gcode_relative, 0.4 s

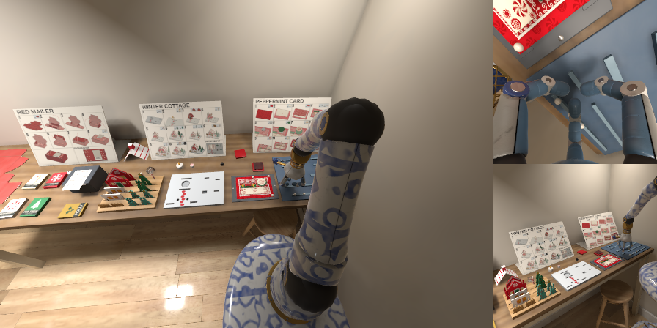R 465 -102 45, 4 0 -100, 46 -89 1, 18, tips 0 -17 133, 14 9 132, -15 9 132. Base. Head -5 49. Camera 17 144 727, 65 -6 -76, -9 -100 0

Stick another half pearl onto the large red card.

G91 G1 X-37.1 Y-79.8 Z-4.1 A-0.1 B-0.7 C1.4 S18.0
